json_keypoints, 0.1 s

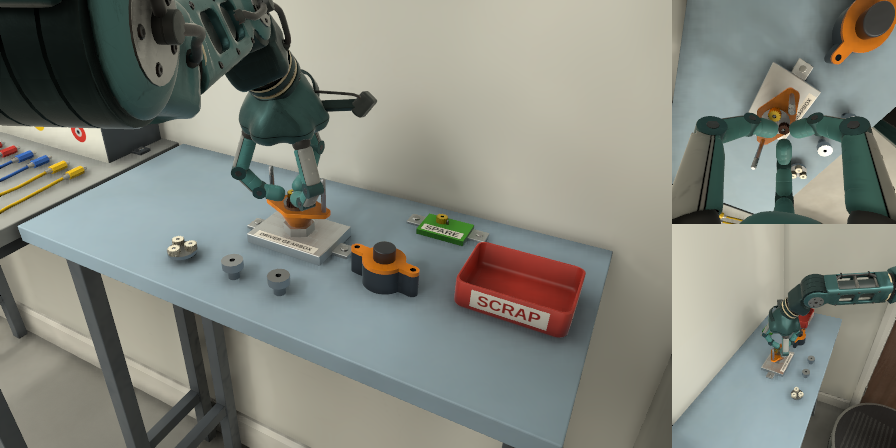R 468 232 66, 7 1 -100, -98 -20 -7, 16, tips 0 -17 136, 14 8 136, -14 8 136. Base. Camera 54 -204 393, 64 56 -52, 66 -76 -1
{"arm": {"points": [460.1, 230.2, 185.3, 485.8, 235.5, 66.8, 450.8, 228.3, 64.3], "thumb": [0.0, -16.6, 136.5], "index": [13.9, 8.0, 136.2], "middle": [-13.8, 8.0, 136.3]}, "base": [0.0, 0.0, 0.000]}

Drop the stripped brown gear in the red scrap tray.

{"arm": {"points": [459.7, 230.1, 178.3, 485.9, 235.6, 59.9, 450.5, 228.4, 57.3], "thumb": [0.0, -17.0, 136.7], "index": [13.9, 8.6, 136.4], "middle": [-13.8, 8.6, 136.5]}, "base": [-0.1, 0.0, 0.000]}
